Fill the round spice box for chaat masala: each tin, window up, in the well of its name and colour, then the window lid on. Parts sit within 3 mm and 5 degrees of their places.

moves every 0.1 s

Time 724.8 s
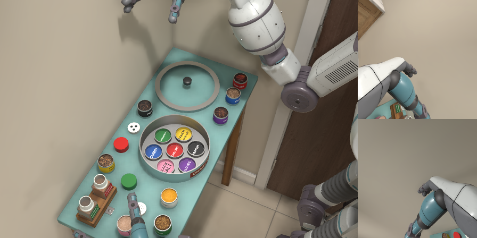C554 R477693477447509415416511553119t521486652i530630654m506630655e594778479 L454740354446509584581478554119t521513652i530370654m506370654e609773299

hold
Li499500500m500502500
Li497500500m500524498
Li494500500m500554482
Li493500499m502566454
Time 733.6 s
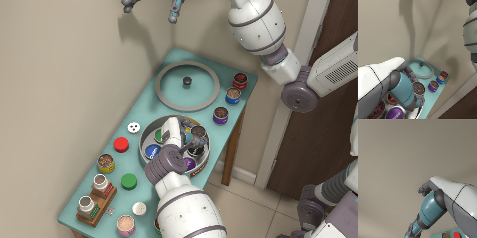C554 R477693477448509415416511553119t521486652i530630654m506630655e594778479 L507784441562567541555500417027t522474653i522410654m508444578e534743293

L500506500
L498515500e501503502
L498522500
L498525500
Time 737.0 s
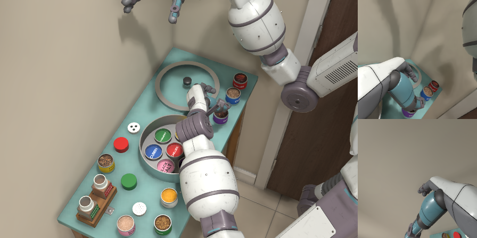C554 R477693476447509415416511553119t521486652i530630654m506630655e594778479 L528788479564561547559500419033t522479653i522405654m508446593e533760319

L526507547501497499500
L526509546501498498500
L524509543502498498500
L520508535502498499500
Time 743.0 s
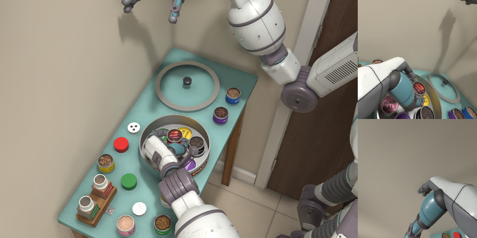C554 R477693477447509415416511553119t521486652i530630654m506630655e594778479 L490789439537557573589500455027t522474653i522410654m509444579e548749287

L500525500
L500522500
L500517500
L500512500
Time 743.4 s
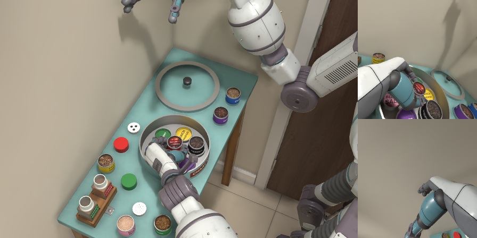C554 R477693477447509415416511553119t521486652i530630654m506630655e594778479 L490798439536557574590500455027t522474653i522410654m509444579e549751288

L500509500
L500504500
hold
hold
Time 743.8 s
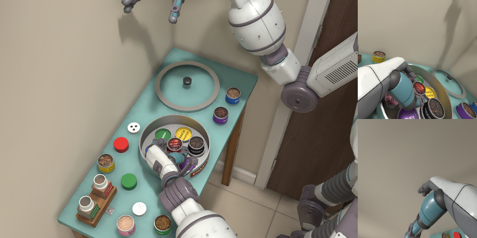C554 R477693476448509415416511553119t521486652i530630654m506630655e594778479 L490800439536557574590500455027t522474653i522410654m509444579e549751288

hold
Lt501488498i501512498
Lt500496500i500504500
Lt500501500i500499500
hold
L500502501t500501500i500499500
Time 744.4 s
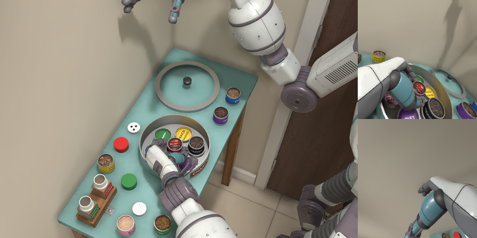C554 R477693477447509415416511553119t521486652i530630654m506630655e594778479 L490801439536557573590500455030t522476653i522408654m509444579e549751289

hold
Lt500502500i500498500
Lt500502500i500497500
Li500498500
Lm500501504
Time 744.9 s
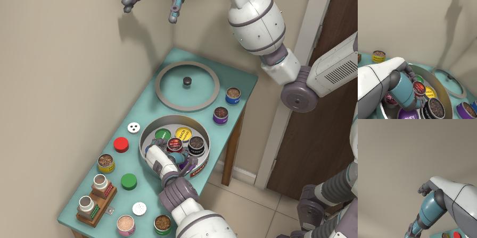C554 R477693477447509415416511553119t521486652i530630654m506630655e594778479 L490801439536557573590500455033t522478653i522406655m509444579e549751289

L500498500m500500507
L500489500m500500507
L499479499499499500500t499501500m500500508
L493473497496496500500m500500507
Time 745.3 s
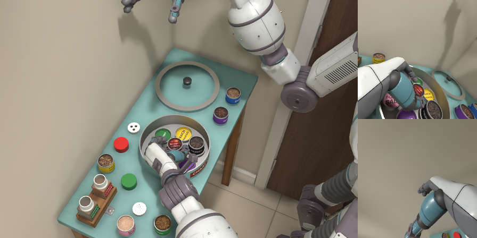C554 R477693477448509415416511553119t521486652i530630654m506630655e594778479 L490796439536558573590500456033t522479653i522406655m509445587e549751288

L486474495493492500500i500499500m500501506
L479480493491488500500
L474487491489486500500
L472492490488486500500
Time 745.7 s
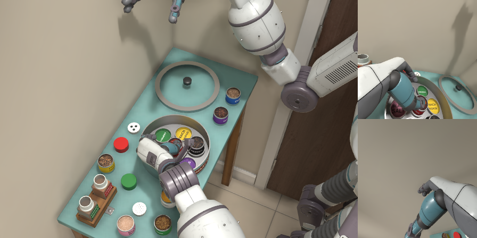C554 R477693477448509415416511553119t521486652i530630654m506630655e594778479 L481788436525567570596495471033t521479653i522405655m509446593e553755291

L470493490488486501500
L470494491488485501500
L470496491488485501500
L470497491488486501500
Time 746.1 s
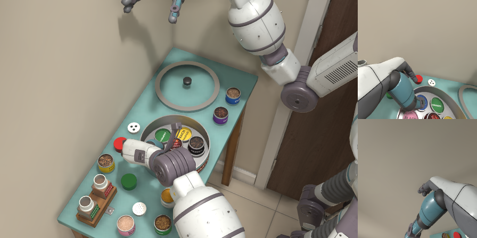C554 R477693477447509415416511553119t521486652i530630654m506630655e594778479 L468785431510578562599493493034t521479653i522405655m509446593e551760299

L469497491488486501500
L469498492488486500500e482503525
L469499492488486500500e480502526
L470500493488486500500e480502528
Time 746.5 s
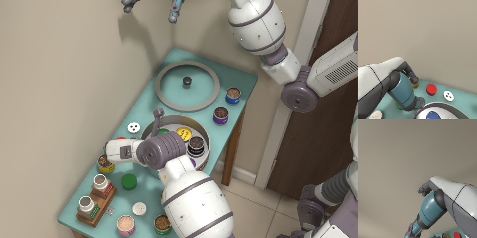C554 R477693477447509415416511553119t521486652i530630654m506630655e594777479 L454784426498587550599494515034t521479653i522405655m509446593e544762309

L472504494488486500500e480503530
L473504496488486501500e481501530
L476508498488488501500
L483514501491491500500
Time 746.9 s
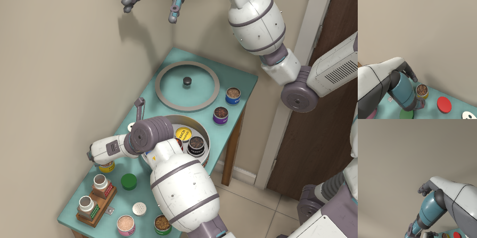C554 R477693477447509415416511553119t521486652i530630654m506630655e594777479 L443786423490593536594497533034t521479653i522405655m509446593e537763321

L489520503495495500500
L495516503497498500500
L498506501
hold
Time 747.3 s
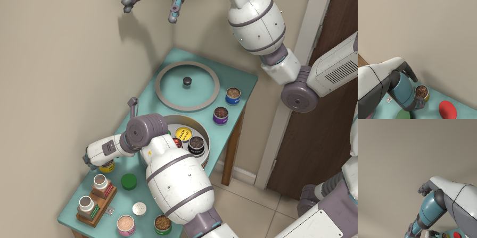C554 R477693477447509415416511553119t521486652i530630654m506630655e594778479 L439792424488595528592500540034t521479653i522405655m509446593e536764326

hold
hold
hold
L500505502t500504500i500496500
L501510504
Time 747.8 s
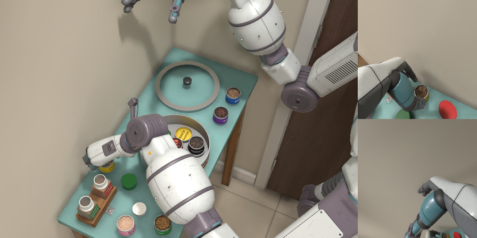C554 R477693477447509415416511553119t521486652i530630654m506630655e594778479 L439793424488595528592500540035t521480653i522404655m509446593e536764326

L500513505
L499513505
L499511503
L500508502
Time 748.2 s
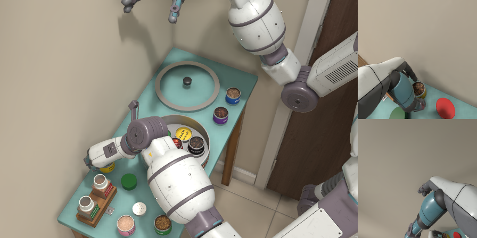C554 R477693477447509415416511553119t521486652i530630654m506630655e594778479 L439799426488595528592500540039t521483653i522401655m509446593e537766328

hold
L500502500
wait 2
Lt500497500i499502500
Lt500494500i500505500
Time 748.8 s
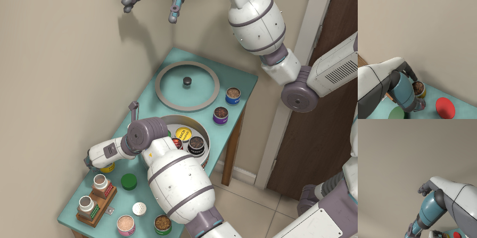C554 R477693477447509415416511553119t521486652i530630654m506630655e594778479 L439799426488595528592500540039t521483653i522401655m509446593e538766328

Lt500490500i500508500
Lt500489500i501510500
Lt500490500i501511500
Lt500500499i500503500
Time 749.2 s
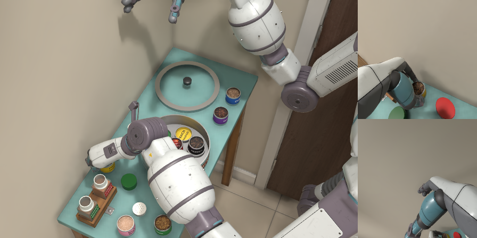C554 R477693477448509415416511553119t521486652i530630654m506630655e594778479 L439799426488595528592500540027t521474653i522408655m509446593e538766328

L500500500t501494498i501508498m500500497
Lt502487497i502514497m500501496
L500498500t502485497i502514497
L500488500t502483497i502515497m500500496e495497497
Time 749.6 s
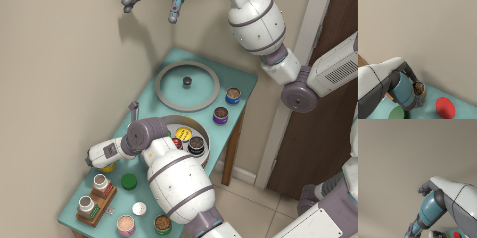C554 R477693477448509415416511553119t521486652i530630654m506630655e594778479 L439799426488595528592500540026t521475653i522410654m509446590e538766328

L502477501m500500496e493494497
L511467505500503500500m500500496e493494496
L522463511500508500500i502516497m500500496e495494494
L535473516500511500500e500498492
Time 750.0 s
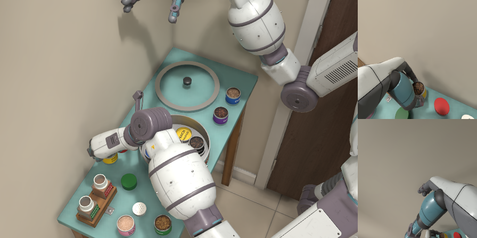C554 R477693477448509415416511553119t521486652i530630654m506630655e594778479 L442788427488595529593500537025t521474653i522410654m509447585e535764326

L541481521500513500500m500500496
L546489523500514499500
L546491523500513499500m500499497
L547493523501513499500e506503497
